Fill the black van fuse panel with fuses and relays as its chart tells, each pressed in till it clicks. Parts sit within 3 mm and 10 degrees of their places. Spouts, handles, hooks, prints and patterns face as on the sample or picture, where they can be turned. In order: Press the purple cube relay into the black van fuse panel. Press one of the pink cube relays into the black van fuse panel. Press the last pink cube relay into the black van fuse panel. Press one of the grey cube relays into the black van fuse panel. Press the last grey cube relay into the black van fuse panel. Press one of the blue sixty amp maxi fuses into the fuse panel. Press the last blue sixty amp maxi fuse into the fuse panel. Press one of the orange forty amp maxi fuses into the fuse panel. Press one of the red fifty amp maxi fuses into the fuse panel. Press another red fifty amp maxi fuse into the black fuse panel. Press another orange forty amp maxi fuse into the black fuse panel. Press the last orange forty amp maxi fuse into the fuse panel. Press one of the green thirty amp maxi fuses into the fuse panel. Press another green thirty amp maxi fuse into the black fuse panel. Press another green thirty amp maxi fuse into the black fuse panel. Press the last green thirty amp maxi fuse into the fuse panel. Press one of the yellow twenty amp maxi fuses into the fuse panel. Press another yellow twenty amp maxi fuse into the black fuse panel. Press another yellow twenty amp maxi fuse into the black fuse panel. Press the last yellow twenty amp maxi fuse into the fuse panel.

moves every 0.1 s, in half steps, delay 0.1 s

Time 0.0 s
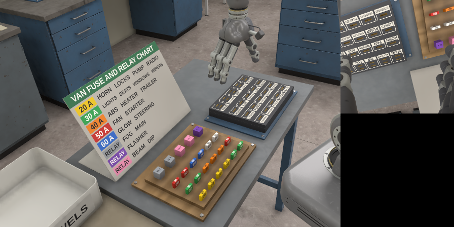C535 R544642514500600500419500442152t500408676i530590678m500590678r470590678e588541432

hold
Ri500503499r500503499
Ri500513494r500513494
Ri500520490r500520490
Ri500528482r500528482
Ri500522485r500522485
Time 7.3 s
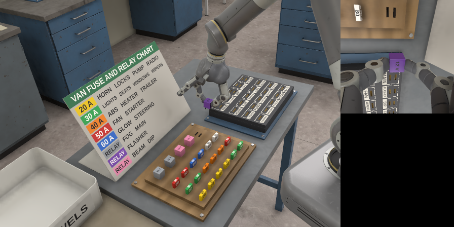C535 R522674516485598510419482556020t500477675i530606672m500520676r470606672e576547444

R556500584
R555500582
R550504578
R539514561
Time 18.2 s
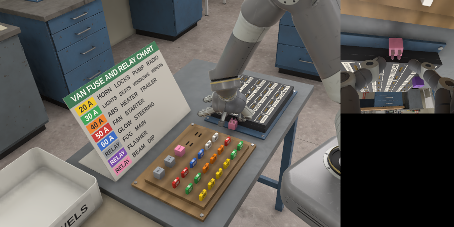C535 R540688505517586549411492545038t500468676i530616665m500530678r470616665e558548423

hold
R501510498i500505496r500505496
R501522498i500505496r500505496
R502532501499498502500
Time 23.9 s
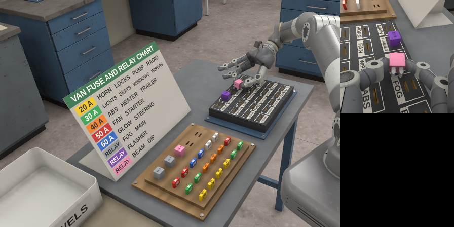C535 R556685558429550451441495580021t500476676i530602674m500520677r470602674e607612501

R496508499500498500500
R496510499498496499500
R496510499498496499500
R498512499
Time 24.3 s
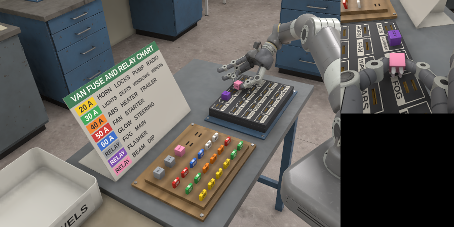C535 R555687557430550449439496579021t500476676i530602674m500520677r470602674e606615501

R500510500
R500510500
R500508500
R500506500
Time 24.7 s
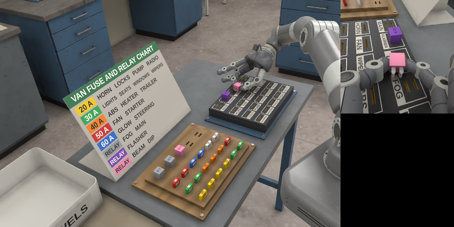C535 R555689557430549448439496579021t500476676i530602674m500520677r470602674e605617502

R500504500
R500504500
hold
hold
R500502500t500509497i500503498m500488496r500503498
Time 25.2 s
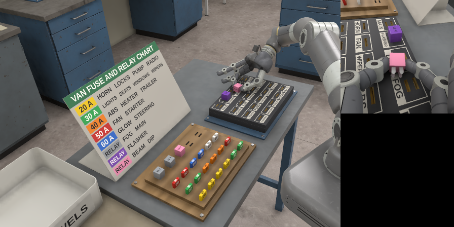C535 R555690557430549448439496579021t500476676i530602674m500520677r470602674e605618502

Rt500499500i500501500m500499500r500501500
Rt500498500m500501500
Rt500497500m500502500
Rt500496500m500503500
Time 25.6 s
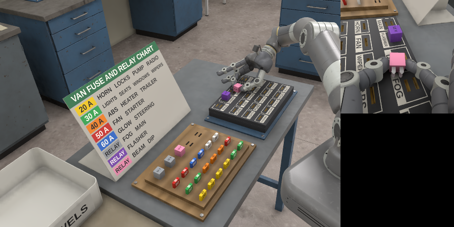C535 R555690557430549449439496579024t500475676i530602674m500522678r470602674e605618502

Rt500492500i500507496m500508500r500507496
Rt500489500i500513491m500510500r500513491
Rt500488500i500511492m500508500r500516489
Rt500490500i500510493m500504500r500514489
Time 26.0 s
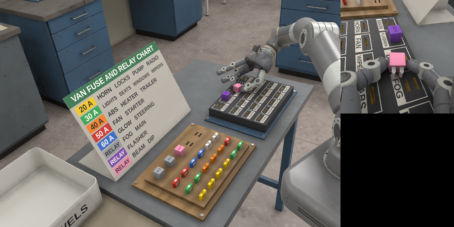C535 R555690557430549448439496579039t500468675i530610669m500530678r470610669e605618502

Rt500492500i500511491r500510492
R501500498503500497500i500510492r500507494
R501496498507500492500t500497501
R499494497510500489500i500505496r500502498
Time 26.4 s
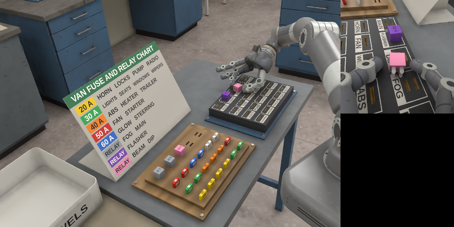C535 R555690557431551449439496579048t500461675i530620661m500532678r470623658e605615501

R496490499516500485500t500500501i500503497
R494490498520498480500t500504500
R495490496522498476500t500505500i500502498r500503497
R497490497522500474500t500505500i500504496
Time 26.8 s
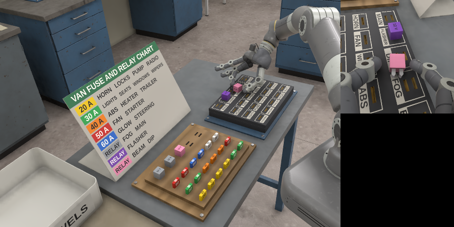C535 R555688557439566456438495578048t500461676i530622660m500532678r470622659e600599497

R497490497524500475500e458420463
R496494494524500475500
R495496496522500474500
R495496496522500474500
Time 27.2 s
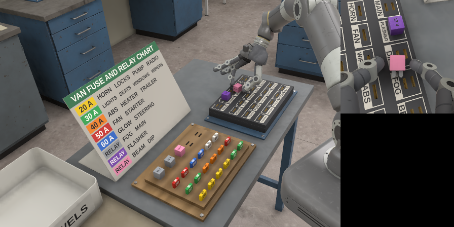C535 R554687556453583469437493577044t500465676i530622660m500532678r470622659e591584489

R496496494524500475500
R496494494524500475500
R495494496522500474500
R495498496522500474500
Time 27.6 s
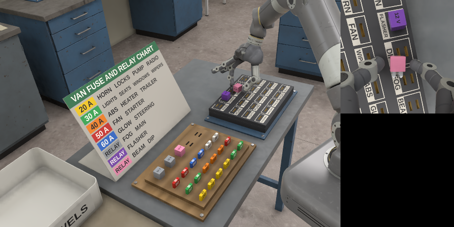C535 R554687556470594485436492576044t500465676i530622660m500532678r470622659e582572479

R493500495522500474500
R493498495524500475500
R493498495524500475500
R496498494523500472500
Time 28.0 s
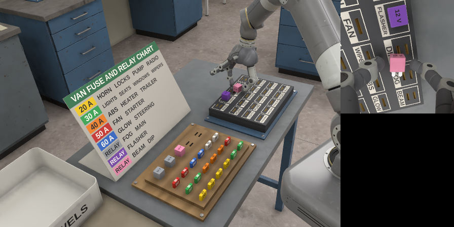C535 R553687555489599502435491575044t500465676i530622660m500532678r470622659e573566470

R496500494523500472500
R493500495522500474500
R493500495522500474500
R495502496522498474500
